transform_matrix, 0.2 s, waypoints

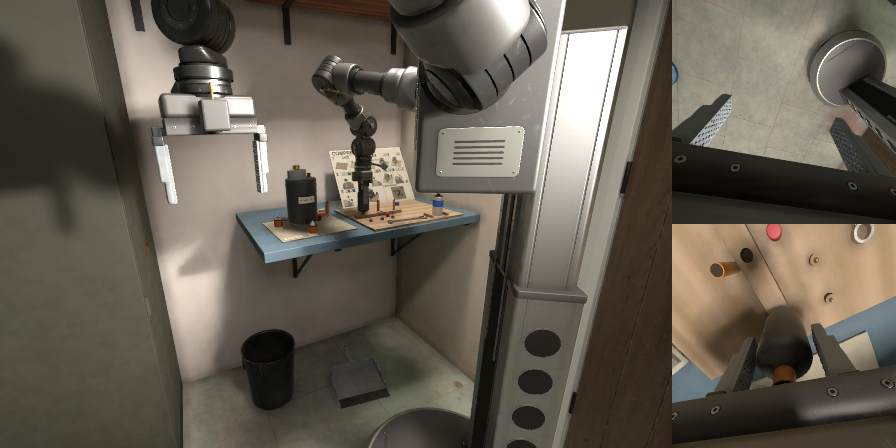R 320 -562 87, 0 0 -100, -39 92 0, 59. L 402 300 283, 0 0 -100, -73 -69 0, 110. Base. Camera 145 687 356, 22 -93 -28, -97 -22 -3
right matrix: -0.920 -0.393 0.003 0.320 -0.393 0.920 0.003 -0.562 -0.004 0.002 -1.000 0.087; gripper: 0.059
left matrix: 0.685 -0.728 0.001 0.402 -0.728 -0.685 -0.005 0.300 0.004 0.003 -1.000 0.283; gripper: 0.110
base: 0.000 0.000 0.000

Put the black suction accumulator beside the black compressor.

right matrix: -0.920 -0.393 0.003 0.320 -0.393 0.920 0.003 -0.562 -0.004 0.002 -1.000 0.086; gripper: 0.019
